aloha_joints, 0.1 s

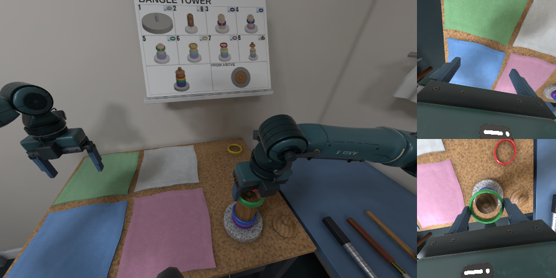R joints 83 55 -77 138 -99 96 -99, 343 -179 956, 21 0 -98, 1 -100 0, 74. L joints 94 51 -86 90 92 -97 39, 502 284 981, 0 0 -100, 0 -100 0, 110. Torso joints 362. Base. Head -12 35. Camera 116 -18 1307, 80 -17 -57, -21 -98 0
[1.636, 0.894, -1.499, 1.578, 1.613, -1.692, 0.689, 1.00, 1.451, 0.962, -1.346, 2.411, -1.731, 1.675, -1.731, 0.67, 0.362, 0.000, 0.000, 0.000, -0.208, 0.609]

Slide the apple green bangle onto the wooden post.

[1.636, 0.894, -1.500, 1.578, 1.613, -1.692, 0.689, 1.00, 1.437, 0.963, -1.356, 2.414, -1.753, 1.667, -1.725, 0.64, 0.362, 0.000, 0.000, 0.000, -0.208, 0.611]
